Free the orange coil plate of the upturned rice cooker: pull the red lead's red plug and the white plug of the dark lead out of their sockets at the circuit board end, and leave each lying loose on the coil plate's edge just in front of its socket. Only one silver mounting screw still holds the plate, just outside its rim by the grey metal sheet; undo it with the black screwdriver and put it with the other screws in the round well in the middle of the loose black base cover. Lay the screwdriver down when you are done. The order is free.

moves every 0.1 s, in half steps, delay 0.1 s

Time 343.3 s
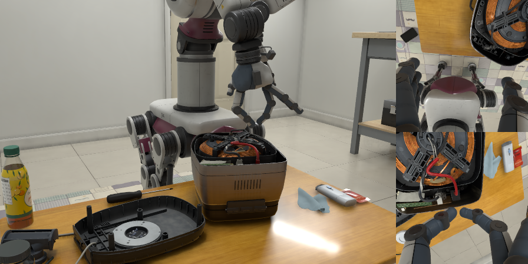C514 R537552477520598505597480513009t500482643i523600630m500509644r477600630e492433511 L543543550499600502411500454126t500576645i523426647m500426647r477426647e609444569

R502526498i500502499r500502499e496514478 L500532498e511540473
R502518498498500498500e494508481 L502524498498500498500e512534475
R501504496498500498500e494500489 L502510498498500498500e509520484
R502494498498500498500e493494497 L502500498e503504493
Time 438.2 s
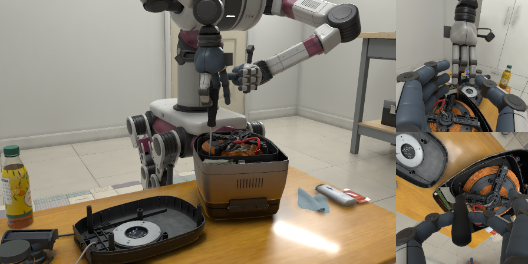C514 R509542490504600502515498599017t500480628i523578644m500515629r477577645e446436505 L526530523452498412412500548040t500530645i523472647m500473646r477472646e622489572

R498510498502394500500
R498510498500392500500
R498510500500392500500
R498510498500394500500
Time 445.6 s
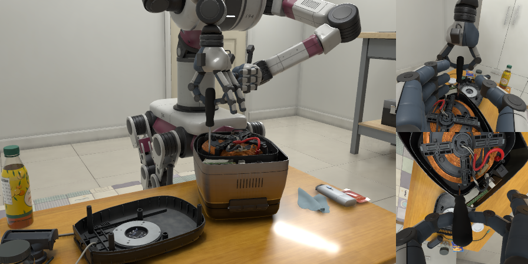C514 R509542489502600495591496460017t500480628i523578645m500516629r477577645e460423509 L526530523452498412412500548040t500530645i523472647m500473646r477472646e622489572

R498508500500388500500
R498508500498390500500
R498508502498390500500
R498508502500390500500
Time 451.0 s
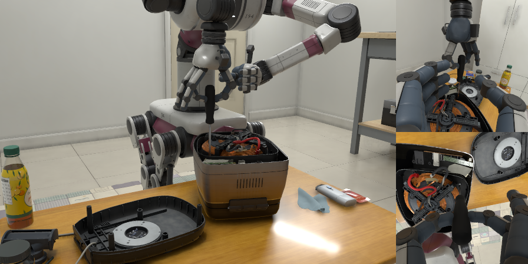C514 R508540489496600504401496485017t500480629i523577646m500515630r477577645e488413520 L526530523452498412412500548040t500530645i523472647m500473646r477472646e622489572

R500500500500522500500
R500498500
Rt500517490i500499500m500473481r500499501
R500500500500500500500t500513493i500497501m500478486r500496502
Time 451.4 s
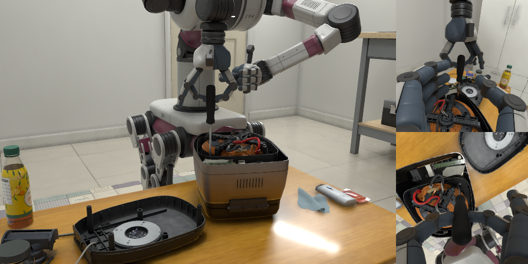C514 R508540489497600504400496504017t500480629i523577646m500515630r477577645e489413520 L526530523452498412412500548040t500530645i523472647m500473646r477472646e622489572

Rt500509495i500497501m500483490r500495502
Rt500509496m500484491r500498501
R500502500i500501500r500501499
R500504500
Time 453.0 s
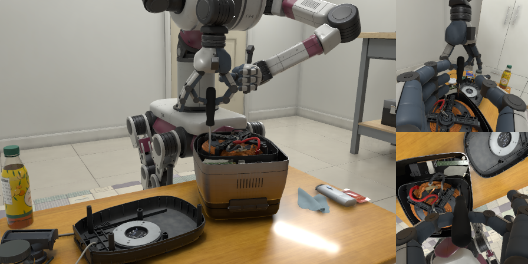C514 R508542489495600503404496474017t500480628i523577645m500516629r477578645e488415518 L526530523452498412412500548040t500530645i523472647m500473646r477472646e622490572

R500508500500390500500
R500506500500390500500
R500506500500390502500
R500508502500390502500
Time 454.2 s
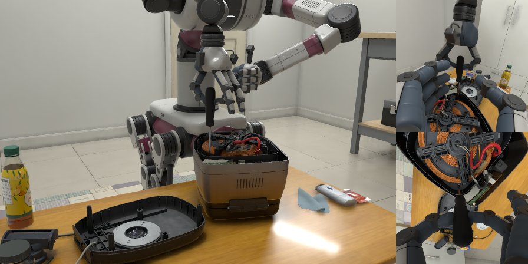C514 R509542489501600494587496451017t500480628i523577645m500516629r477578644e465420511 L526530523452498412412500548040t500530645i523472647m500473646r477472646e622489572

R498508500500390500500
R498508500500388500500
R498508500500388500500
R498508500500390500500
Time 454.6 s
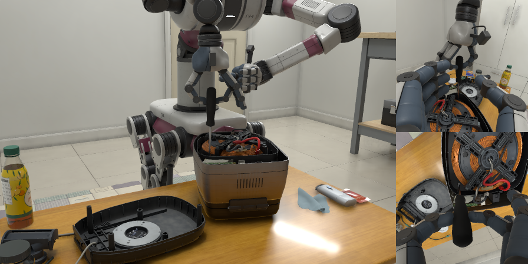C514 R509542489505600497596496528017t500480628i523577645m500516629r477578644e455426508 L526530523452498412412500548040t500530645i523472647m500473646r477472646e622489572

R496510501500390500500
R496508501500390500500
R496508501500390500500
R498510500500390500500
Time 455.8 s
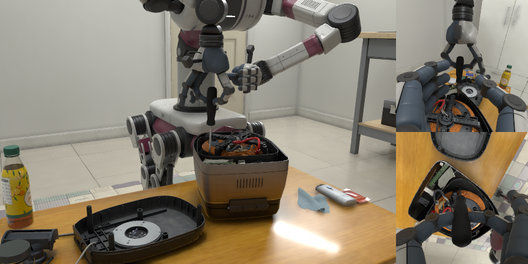C514 R508542489499600505413496549017t500480628i523577645m500516629r477578644e446438504 L526530523452498412412500548040t500530645i523472647m500473646r477472646e622489572

R498510500
hold
hold
R500494500
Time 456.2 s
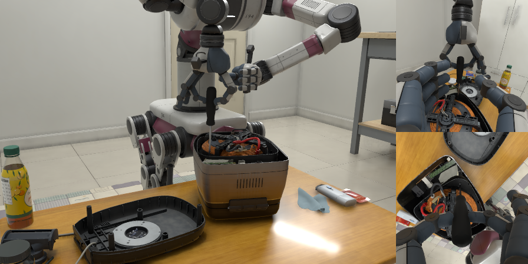C514 R508542489498600506408496539017t500480628i523577645m500516629r477578644e446438504 L526530523452498412412500548040t500530645i523472647m500473646r477472646e622489572

R498486500500506500500e484504503
R500488500500542500500e480510502
R498496502500582500500t500516491i500499501m500473481r500498501e486504503
R500500502500602500500t500513494i500497502m500477486r500496502
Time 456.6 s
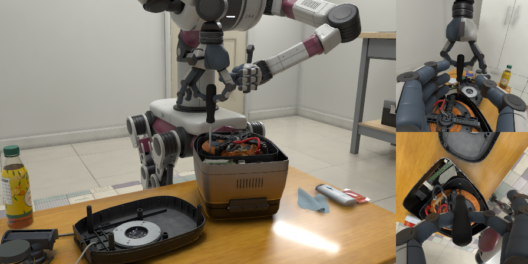C514 R508540489500600506424496564017t500481628i523577645m500516630r477578645e443439505 L526530523452498412412500548040t500530645i523472647m500473646r477472646e622489572

R500500502500608500500t500513493i500498501m500477484r500498501
R501500504500608500500t500516492i500499500m500474482e503482506
R502500502500608500500t500518490i500501499m500472479r500501500
R502500500500608500500t500520488i500502499m500470476
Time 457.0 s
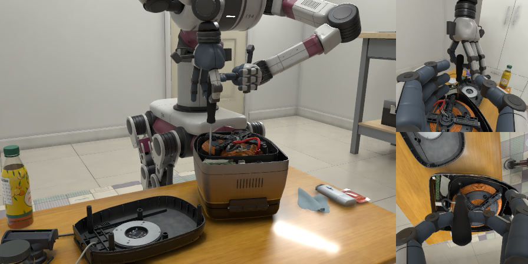C514 R508540490504600504492497600017t500480629i523575646m500515630r477576646e444435506 L526530523452498412412500548040t500530645i523472647m500473646r477472646e622489572

R502500500500608500500r500501500e513478506
R502500502500608500500
R502500500500608500500
R502500500500608500500e527474505
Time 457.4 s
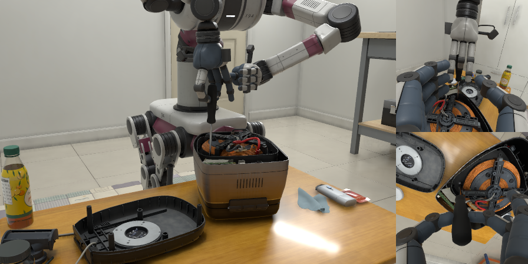C514 R508540490506600500558497582017t500480629i523577645m500515630r477577646e446431507 L526530523452498412412500548040t500530645i523472647m500473646r477472646e622489573

R502500500500608500500
R500502500500608500500
R502500500500606498500
R502500498500606498500
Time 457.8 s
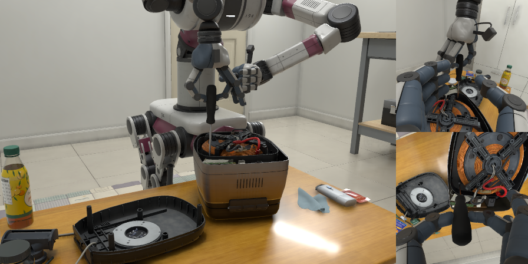C514 R509540489504600495600497507017t500480629i523577645m500515630r477577646e456423510 L526530523452498412412500548040t500530645i523472647m500473646r477472646e622489573

R500500498500608500500e547474511
R500500498500608500500
R500500498500608500500
R500498498500608500500
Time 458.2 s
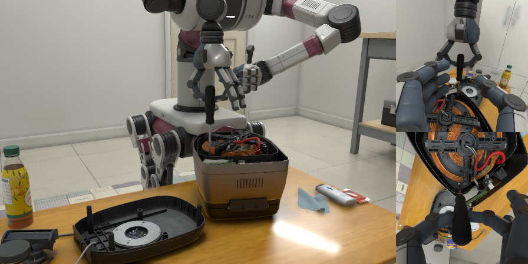C514 R509540489499600494575496434017t500480629i523577645m500515630r477577646e467417513 L526530523452498412412500548040t500530645i523472647m500473646r477472646e622490572

R500500500500608500500
R500500498500608500500e547488513
R498500498500606500500
R498500500500606500500
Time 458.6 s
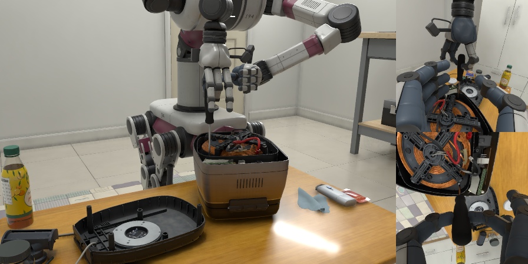C514 R508540489495600496506496400017t500480629i523577645m500515630r477577646e478414516 L526530523452498412412500548040t500530645i523472647m500473646r477472646e622489573

R498500500500606500500
R498500498498608500500e532498510
R498498500498608500500
R498500502500606500500
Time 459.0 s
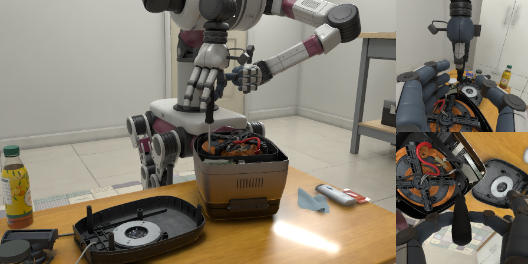C514 R508540489493600499440496420017t500480629i523577645m500515630r477577646e484413518 L526530523452498412412500548040t500530645i523472647m500473646r477472646e622489573

R498500500500606500500
R498500500500606500500
R498500502500600500500
R500500502500562500500
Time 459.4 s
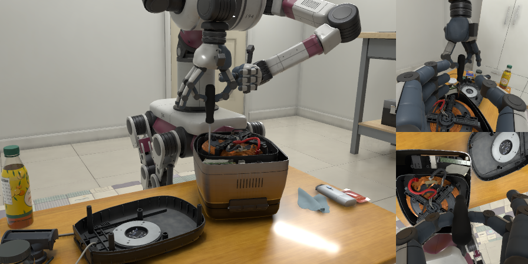C514 R508540489495600505400496494017t500480629i523577645m500515630r477577646e491413521 L526530523452498412412500548040t500530645i523472647m500473646r477472646e622489572

R500500500500522500500
Rt500518489m500471479
Rt500515492i500498501m500476484r500497501
Rt500511494i500495502m500480488r500496501
Rt500509496i500497501m500484491r500497501
R500504500i500499500r500501500
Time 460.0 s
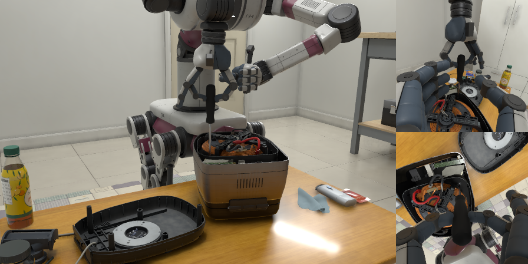C514 R508540489496600505400496504017t500480629i523574646m500515630r477574646e492413521 L526530523452498412412500548040t500530645i523472647m500473646r477472646e622489572

R500508500i500502499
R498512500
R498514502i500503499r500501499
R500514502
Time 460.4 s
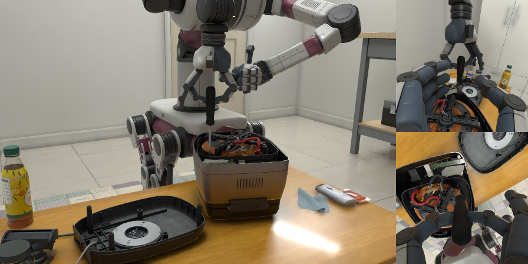C514 R507542489496600505400496504017t500480629i523575646m500515630r477576646e492414521 L526530523452498412412500548040t500530645i523472647m500473646r477472646e622489573

Rt500511495m500481489r500502499
Rt500513494m500478487
R498510500t500515493i500501500m500476485
R498508500t500517491m500473482
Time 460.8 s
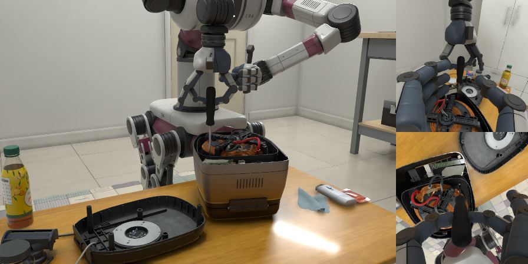C514 R508542489496600505400496504018t500480628i523577645m500515629r477578645e493414520 L526530523452498412412500548040t500530645i523472647m500473646r477472646e622489573

R498506500500476500500t500519490m500471479
R500506500500434500500t500520489m500470478
R500508500500404500500
R500506500500392502500
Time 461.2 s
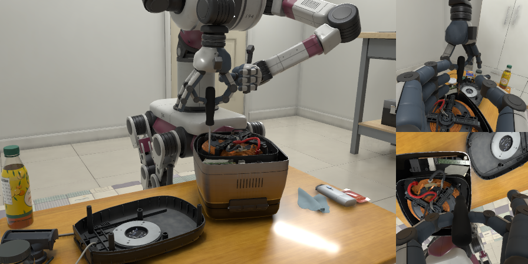C514 R508542489495600503406496465017t500480628i523578645m500516629r477578645e490414520 L526530523452498412412500548040t500530645i523472647m500473646r477472646e622489572

R502506500500390502500
R502506500500390500500
R500508500500390500500
R500508500500390502500
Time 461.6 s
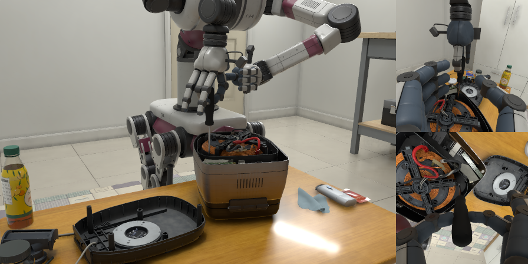C514 R508542489494600498459496409017t500480628i523578645m500516629r477578645e486414518 L526530523452498412412500548040t500530645i523472647m500473646r477472646e622489572

R502508500500390502500
R502506500500388500500
R500508502500388500500
R500508502500390500500
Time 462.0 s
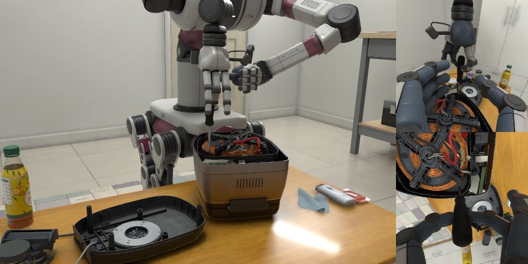C514 R509542489497600494536496407017t500480628i523578645m500516629r477578645e478415515 L526530523452498412412500548040t500530645i523472647m500473646r477472646e622489572

R500508502500390500500
R498508500500388500500
R498506502500388500500
R498508502500390502500
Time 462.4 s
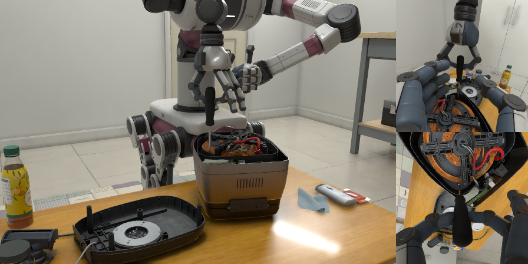C514 R509542489502600494592496460017t500480628i523578645m500516629r477578645e467418512 L526530523452498412412500548040t500530645i523472647m500473646r477472646e622489573

R500508500500390500500
R498508500500390500500
R498508500500390500500
R498508500500388500500
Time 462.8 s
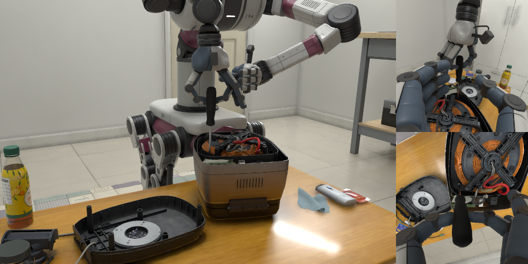C514 R509542490505600496596497527017t500480628i523578645m500516629r477578645e459423510 L526530523452498412412500548040t500530645i523472647m500473646r477472646e622489573

R498508500500388500500
R496508501500390500500
R496510501500390500500
R496510501500390500500
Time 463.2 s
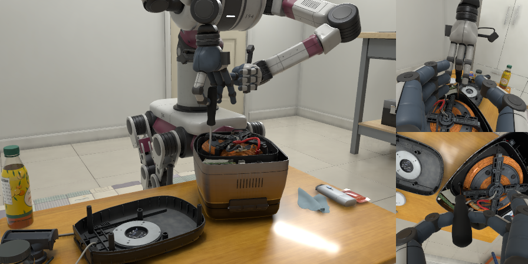C514 R508542490506600501539497592017t500480628i523578645m500516629r477578645e449430507 L526530523452498412412500548040t500530645i523472647m500473646r477472646e622489572

R496508499500390502500
R498508498500388502500
R498510498500388500500
R498510498500390500500
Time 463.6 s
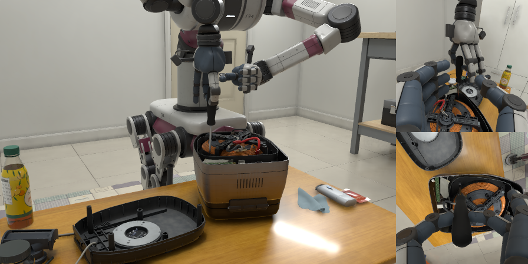C514 R508542490503600505462497592017t500480628i523578645m500516629r477578645e446435506 L526530523452498412412500548040t500530645i523472647m500473646r477472646e622489572

R498508498500390502500
R498508498500388502500
R498508498502412500500
R498508500502456500500
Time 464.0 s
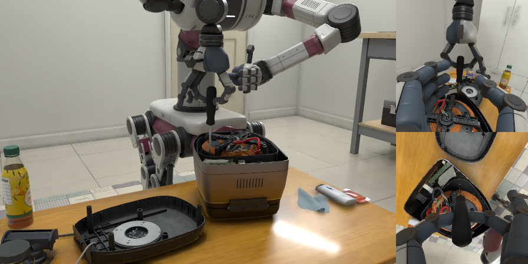C514 R508542489499600506410496544017t500480628i523578645m500516629r477578645e446438505 L526530523452498412412500548040t500530645i523472647m500473646r477472646e622489572

R500508500500486500500
hold
hold
R500494500
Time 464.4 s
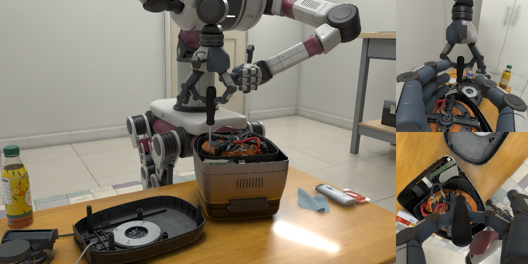C514 R508542489498600506408496539017t500480628i523578645m500516629r477578645e446438504 L526530523452498412412500548040t500530645i523472647m500473646r477472646e622489572

R498486500500506500500e486504503
R500488500500542500500e480510502
R500496502502582502500t500516491i500498500m500473481r500498501e490502502
R502500502502602502500t500513493i500497501m500477485r500496501
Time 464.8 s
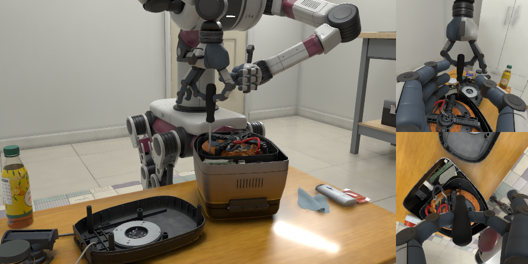C514 R508540489500600507423496564017t500481629i523577645m500516630r477578645e444439505 L526530523452498412412500548040t500530645i523472647m500473646r477472646e622489572

R502498500500608500500i500498501r500498501e501484506
R500500502500608500500t500516491i500501500m500474482
R502502502500608500500t500518490m500472479r500502499e505482505
R502500502500608500500t500519488m500470476
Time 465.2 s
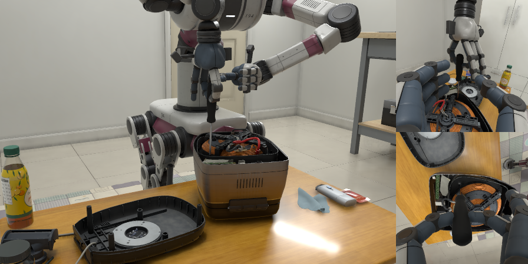C514 R508540490504600505492496600017t500480629i523576646m500516630r477576646e444435506 L526530523452498412412500548040t500530645i523472647m500473646r477472646e622489572

R502500500500608500500
R502498500500608502500i500501499e520474506
R502500502500608502500
R502500500500608500500
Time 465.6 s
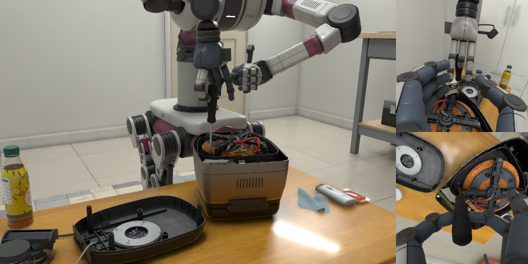C514 R509540490505600500565496576017t500480629i523577645m500515630r477577645e449429508 L526530523452498412412500548040t500530645i523472647m500473646r477472646e622489573

R502502500500608500500
R502500498500608500500e543468510
R500500498500606500500
R500500498500606500500
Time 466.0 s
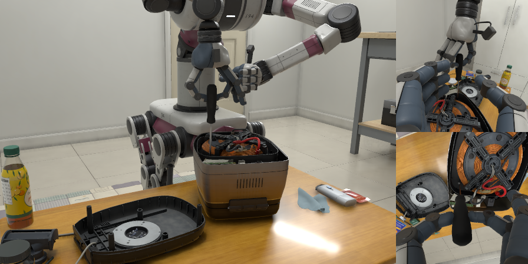C514 R509540489504600496600496507017t500480629i523577645m500515630r477577645e458422510 L526530523452498412412500548040t500530645i523472647m500473646r477472646e622489573

R502500500500608500500
R502500498500608500500e556474516
R500498498500608502500
R500500498500608502500
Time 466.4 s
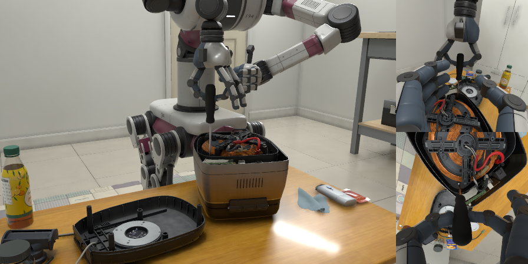C514 R509540489500600495581497442017t500480629i523577645m500515630r477577645e467417513 L526530523452498412412500548040t500530645i523472647m500473646r477472646e622489572

R500498500498608500500e550484517
R498500500498606500500
R498500498500606500500
R500500498500606500500
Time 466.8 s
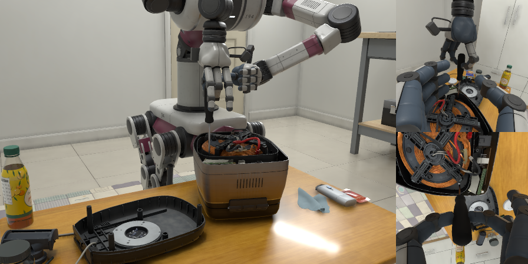C514 R508540488495600496506497400017t500480629i523577645m500515630r477577645e480413517 L526530523452498412412500548040t500530645i523472647m500473646r477472646e622490572

R498500500500608500500
R498500500500608500500
R498500500500606500500
R498500500500606502500
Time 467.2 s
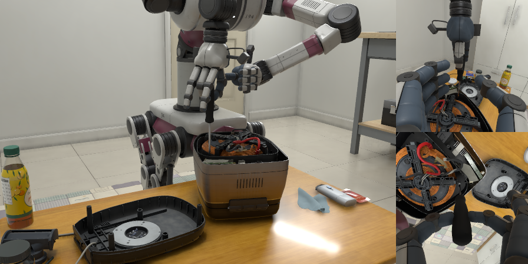C514 R508540488494600500440497420017t500480629i523577645m500515630r477577645e487413520 L526530523452498412412500548040t500530645i523472647m500473646r477472646e622490572

R498500502500606502500
R498500502498606500500
R498500502498600500500
R500498500500562500500
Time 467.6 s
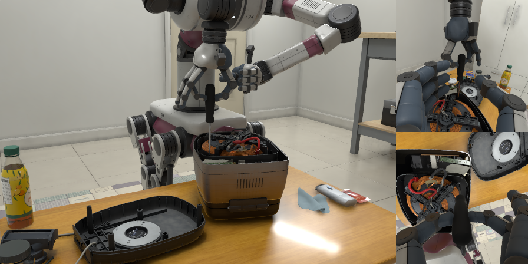C514 R507540489495600505400496494017t500480629i523577645m500515630r477577645e495413523 L526530523452498412412500548040t500530645i523472647m500473646r477472646e622490572

R500500500500522500500
R500500500t500518489m500471478
Rt500515492i500497501m500475484r500498501
Rt500511494i500495502m500480488r500495502
R500502500t500508496i500497502m500484491r500497502
